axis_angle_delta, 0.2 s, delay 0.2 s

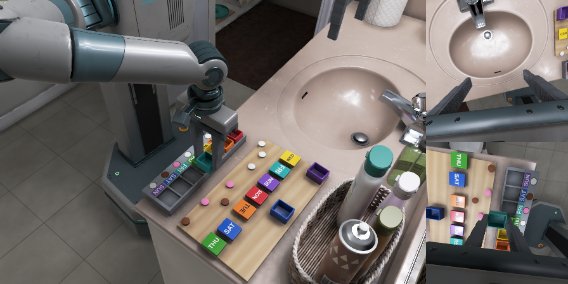R 522 -216 93, 1 0 -100, -100 -10 -1, 43. L 549 282 243, 0 0 -100, 0 -100 0, 128. Camera 899 -579 726, -47 48 -74, 71 70 0

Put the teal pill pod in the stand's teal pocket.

right position: -3.2 -2.6 -1.9; rotation: -0.45 0.89 0.00 0.6; gripper: 3.7
left position: 0.0 0.0 0.0; rotation: 0.66 -0.75 -0.01 0.1
